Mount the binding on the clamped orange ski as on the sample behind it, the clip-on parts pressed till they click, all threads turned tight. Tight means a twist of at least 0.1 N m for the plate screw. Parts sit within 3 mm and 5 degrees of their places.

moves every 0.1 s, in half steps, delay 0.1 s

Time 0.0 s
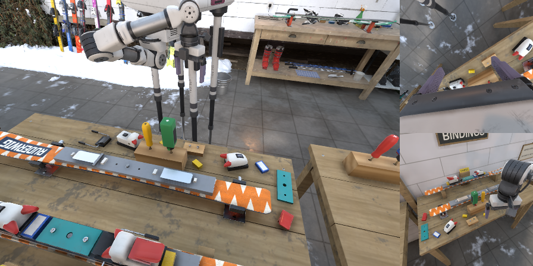C542 R492586426500600500583500444110e407558424

hold
B500502500
B498506500
B496512500
B495519500
B494525500
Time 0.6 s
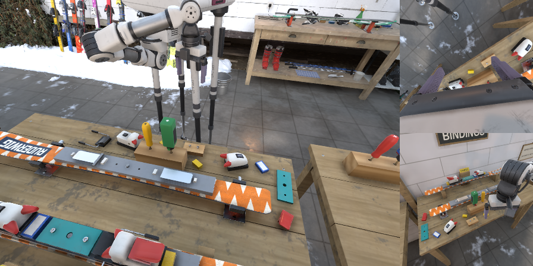C542 R494586426500600500583500444110e409558424

B492530500
B490534500
B489538500
B488542500
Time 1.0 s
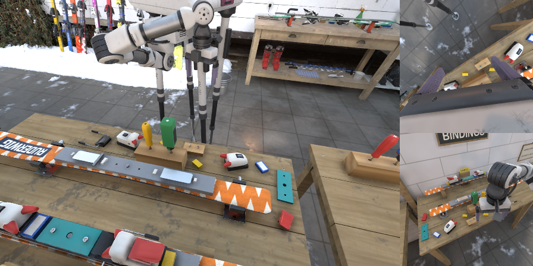C542 R506586422500600500583500444110e420558420

B488544500
B488545500
B488545500
B488544499
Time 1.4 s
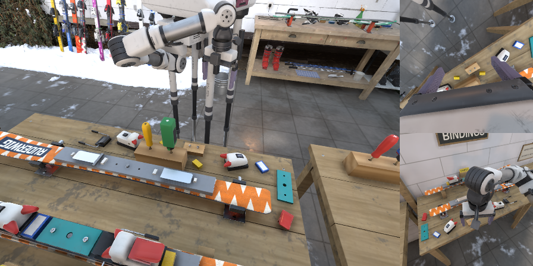C542 R523586416500600500583500444110e437558414

B488542499
B489540500
B490536500
B491532500
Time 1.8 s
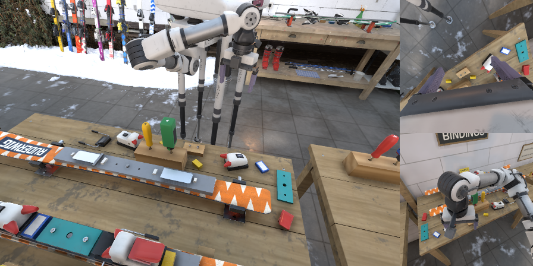C542 R539586410500600500583500444110e454558408

B493527500
B494522500
B496515500
B497509500
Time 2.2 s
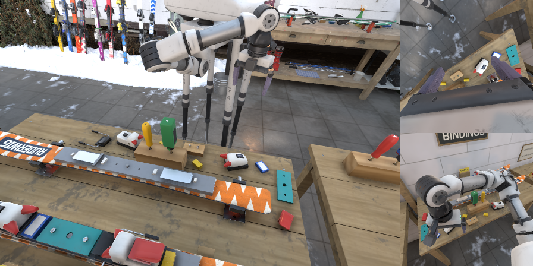C542 R551586406499600500583500444110e465558404

hold
hold
hold
R504508491500498500460
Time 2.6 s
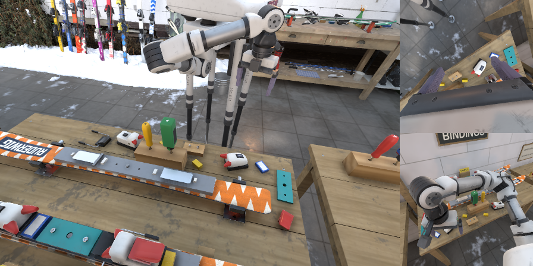C542 R553586405500600500583500444110e468558403

R511518476500496500460
R524534454500494500460
R532548435500492500500
R540564418500488500469
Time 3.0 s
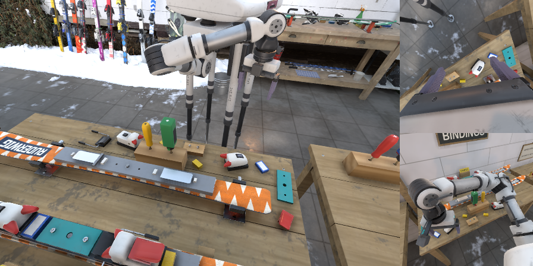C542 R555590401500600500584500446098e469560402

R544572407500486500500
R547574402498486500500e543522478
R547574402498486500500e544512483
R547572402498486500500e551522480
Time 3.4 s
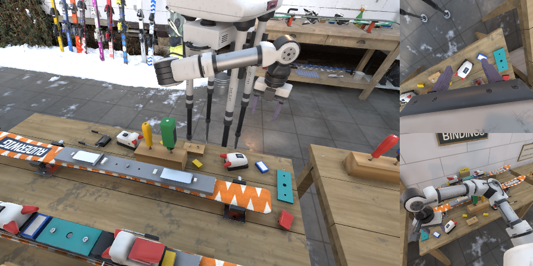C542 R564603383499600501588501453067e478567396

R549574402498484498500e558538475
R547574402498484498500
R547574404498486500500
R544572407498486500500
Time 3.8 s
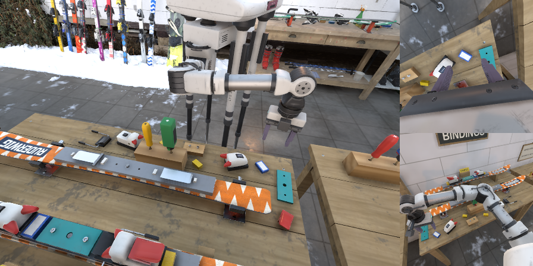C542 R574618364500600501593500463067e489573392

R542572415498488500500
R533566429498490500500
R525558448498492500500
R515546466
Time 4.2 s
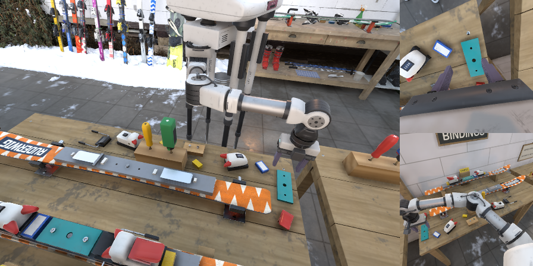C542 R583632347500600501596501471067e503581389

R510536482
R506522493
R500510498
R500504500500498500500
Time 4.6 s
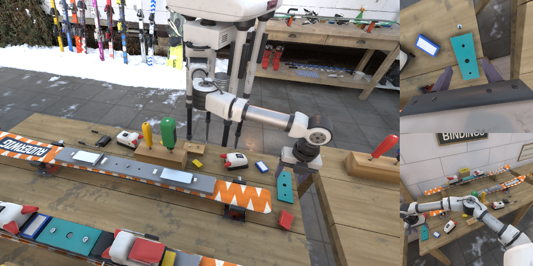C542 R585639343500600500596500473067e508585389

hold
hold
hold
R500508498
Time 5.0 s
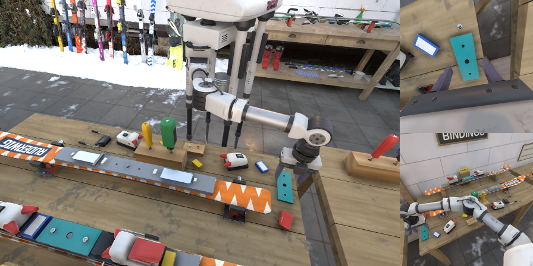C542 R585640343500600500596500474067e508586389

R499520496
R499534496500498498500
R499542496
R500536498
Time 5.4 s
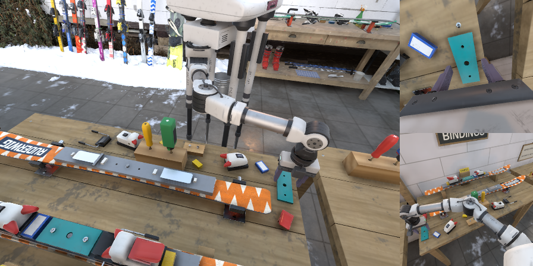C542 R585645342500600501597500474067e507588389

R500524498500500500460
R500512500500500500460
R500508500500500500460
hold
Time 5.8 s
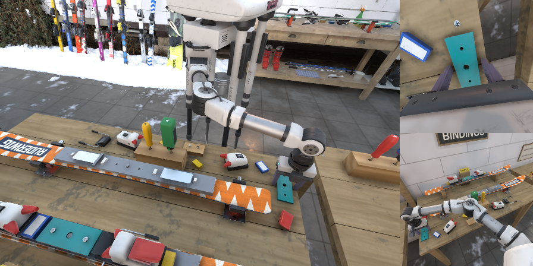C542 R585650342501600501597500474067e507590389

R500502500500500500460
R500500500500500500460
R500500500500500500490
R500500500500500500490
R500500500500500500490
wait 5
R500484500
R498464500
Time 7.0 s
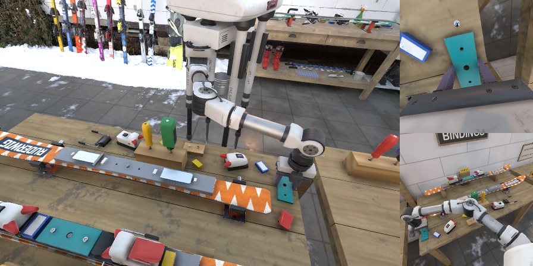C542 R585650342501600501597500475051e507591389

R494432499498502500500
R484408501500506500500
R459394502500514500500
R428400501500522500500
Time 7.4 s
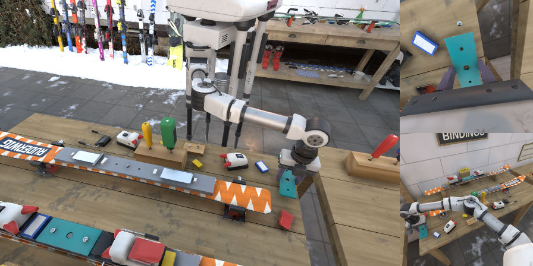C542 R584638341501600500596499473052e506585389

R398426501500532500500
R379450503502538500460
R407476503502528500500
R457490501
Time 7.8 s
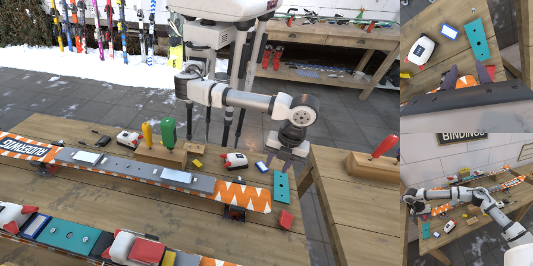C542 R565622342501600500589499454041e490576391

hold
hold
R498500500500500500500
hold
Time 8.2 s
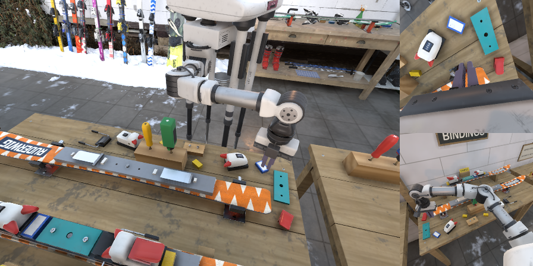C542 R560621342501600500586500450007e485575392

R502502500500500500540
R514508501500496500540
R527516497500492500540
R546528495500484500540
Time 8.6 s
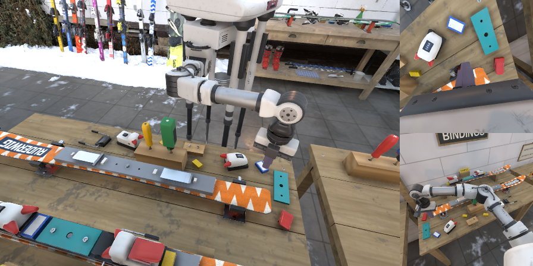C542 R560621342501600500587499450003e485576392

R564538495500478500540
R574550497500476502536
R572554497500476502500
R562552497498480500500
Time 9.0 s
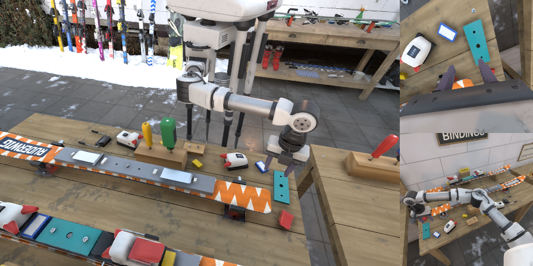C542 R572629341500600500592500462061e496579390

R544546497498484500500
R523536499
R510526500500496500500
R502516498
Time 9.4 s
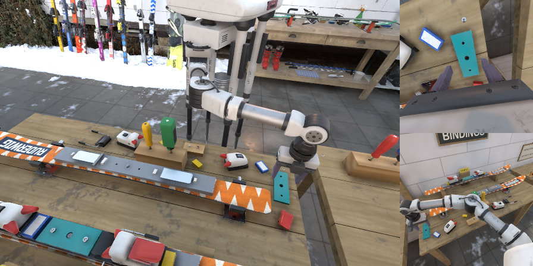C542 R581637341500600500596500473068e505584389

hold
hold
R500500500
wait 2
R500510500
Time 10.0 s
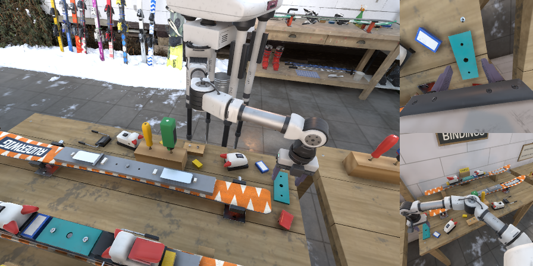C542 R582640341500600500596500473068e505585389

R498520502
R498536502
R498542500
R500536500
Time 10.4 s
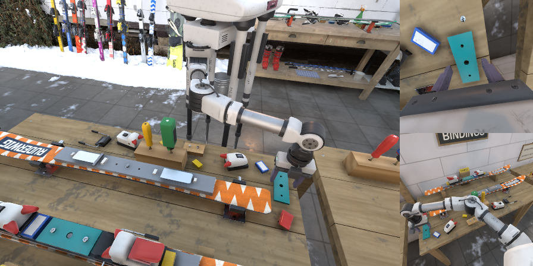C542 R582644341500600500596500473068e504587389

R500524500500500500460
R500514500500500500460
R500508500500500500460
hold
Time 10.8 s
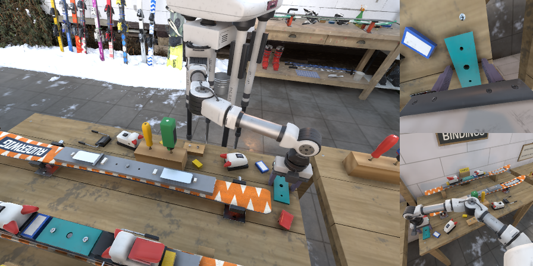C542 R582650341500600500596500473068e504590389

R500500500500500500460
R500500500500500500460
R500500500500500500490
R500500500500500500490
R500500500500500500490
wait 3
R500486500
R500466500
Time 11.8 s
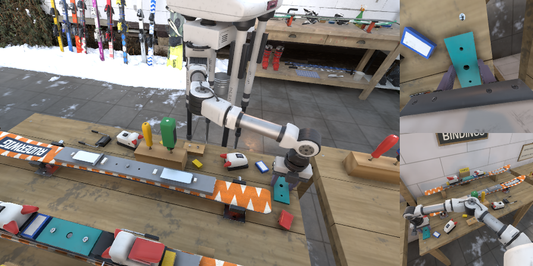C542 R582650341500600500596500473051e504590389

R494432501500502500500
R484408501500504500500
R459394500500512498500
R434402503500520500500
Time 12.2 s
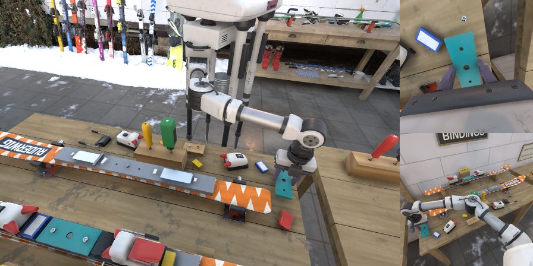C542 R580638341500600500596500472051e503584389

R403424502502530500500
R383448504502538500500
R371468504502542500500
R369476503500542500500
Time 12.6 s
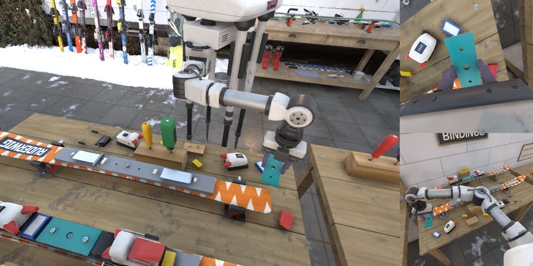C542 R563622341500600500589500454051e488576391

R368478505500540500500
R366480505500542500500
R366480505502542500500
R369480503502542500500
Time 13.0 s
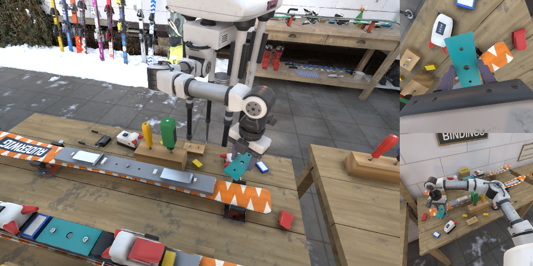C542 R536618341501600499572499430051e466573399

R369480503500540502500
R369480503500540502500
R368478505500542500500
R368478505500542500500
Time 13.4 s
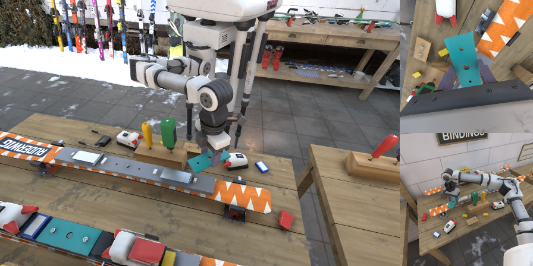C542 R513614342500600499552500415051e450570409

R368480505500542500500
R367480503502542500500
R367480503502542500500
R368482505500540502500
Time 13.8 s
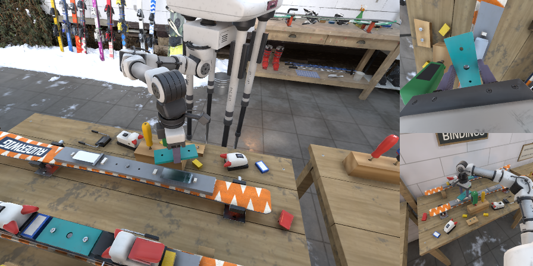C542 R483610342501600500521500402051e438568419

R370486506500540502500
R376494505500540502500
R395514503500534500500
R420534502500524500500
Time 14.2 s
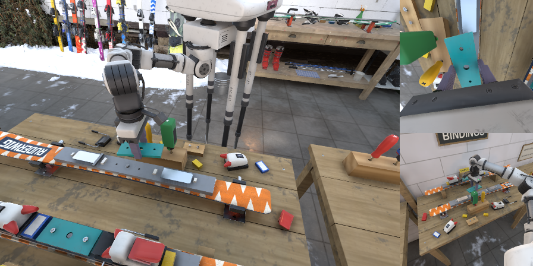C542 R460607342500600500497500400051e432567428

R449552502500516500500
R469562502500510502500
R487556501
R498544500
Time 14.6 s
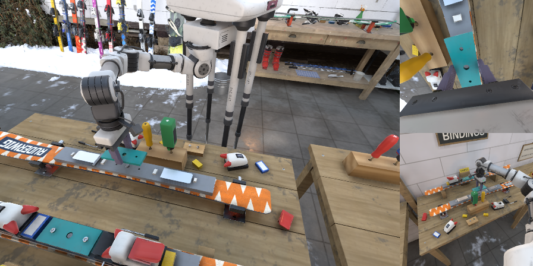C542 R445614343500600500480500402051e428572431

R500526500
R500514500
hold
hold
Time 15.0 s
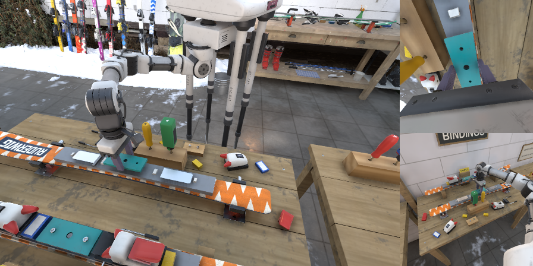C542 R444622343500600500479500402051e427575431

hold
R502508500
R502516498502500500500
R500520498
R500518498
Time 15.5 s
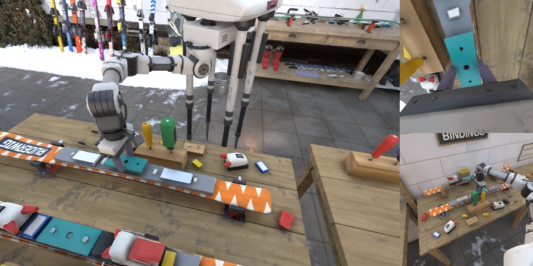C542 R444624343500600500479500402051e427576431

R500516500
R500514502
hold
R500504500
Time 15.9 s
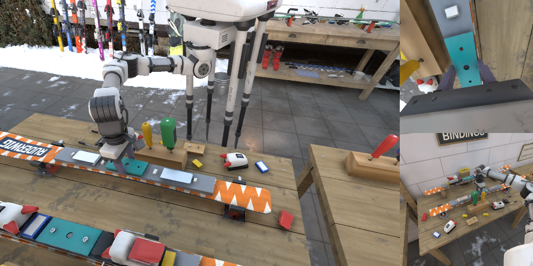C542 R444627342499600501480500402051e427577431

hold
hold
R500502500500500500513
hold
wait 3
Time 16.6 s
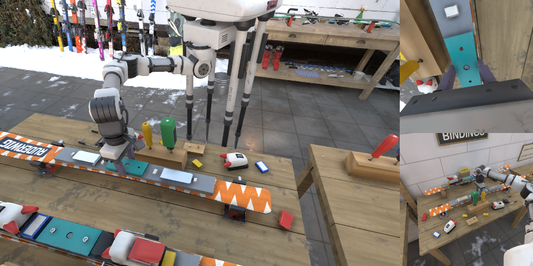C542 R444628342500600500480500402051e426578431

hold
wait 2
R500486500
R502470498500500500460
R513448497
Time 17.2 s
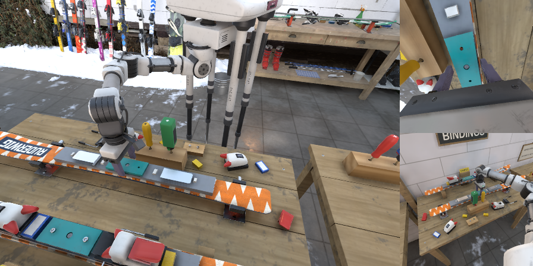C542 R444627342500600500479500402064e426577431

R528438494500502500500
R560446488500506500500
R590466482500510500500
R613484477500512500500
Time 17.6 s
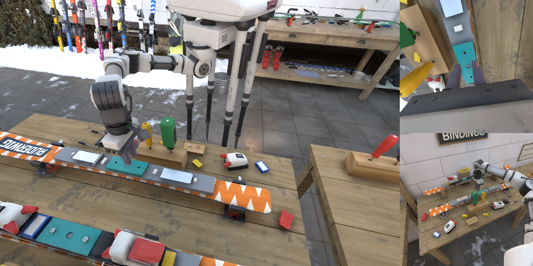C542 R453616341500600500477500403024e430572429

R623492477500512500500
R628494486500512500500
R626494502500514500500
R618494533500516500500e517494485
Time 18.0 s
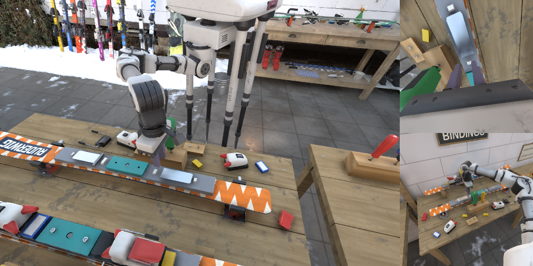C542 R477614338499600500468500405024e438569420

R603492564500516498500e499490506
R578492594498516498500e477486530
R556492612498514498500
R538500622500514500500
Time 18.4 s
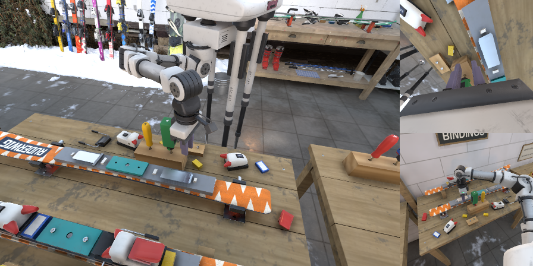C542 R496613352500600500458499409024e439567420

R528510620502512498500
R521526605502510498500
R515540583500508498500
R511554557
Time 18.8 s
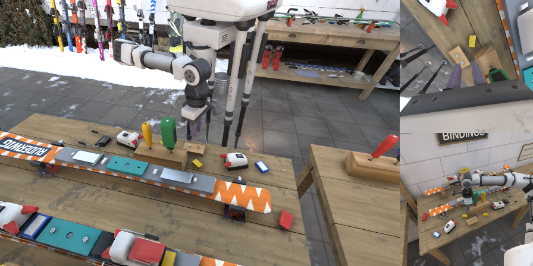C542 R501616375500600500451499413024e431564430

R506564538502504500500
R504570521
R501568513
R501556504
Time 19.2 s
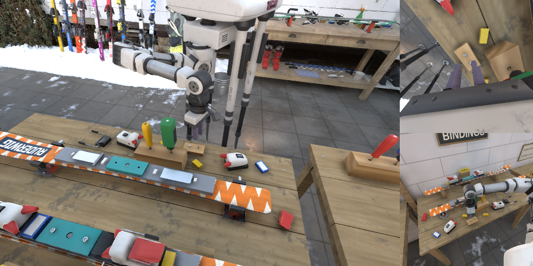C542 R502627381499600500449500414024e428568433

R500540502
R500524500
R500512500
hold
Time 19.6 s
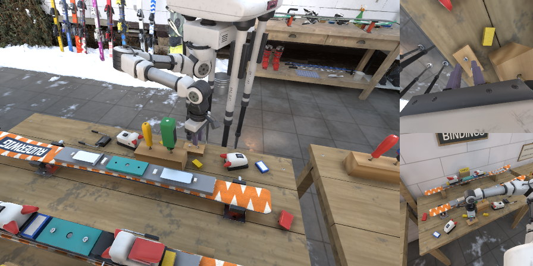C542 R503636382500600500449500414024e427572432

hold
R500500500
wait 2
R500514502
R500528502
R500534502
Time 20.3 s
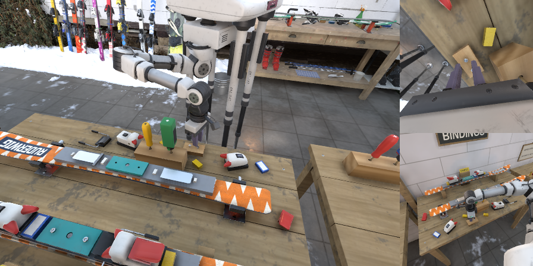C542 R503638382500600500449500414024e427572432

R500532502502500500476
R500522500
R500512500
R500504500
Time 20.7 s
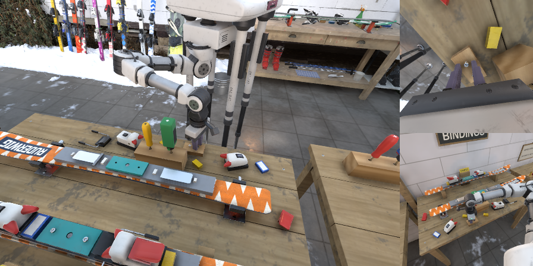C542 R503643382500600501449501414017e427575431

hold
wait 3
R500488500
R498468500
R498432500
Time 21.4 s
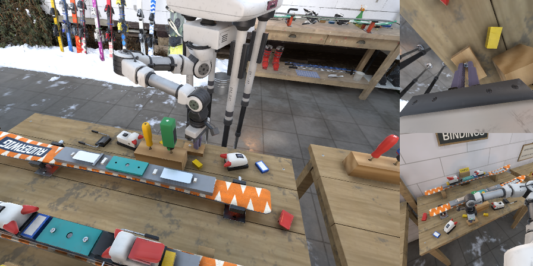C542 R503643383500600501449501414009e427575431

R494404501
R478386506
R454386513
R420408520500500498500
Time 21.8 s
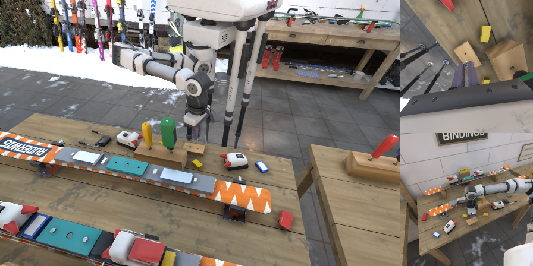C542 R501626383500600501449500414009e427567435

R394436527
R375470531
R369490530
R366500515500500502500
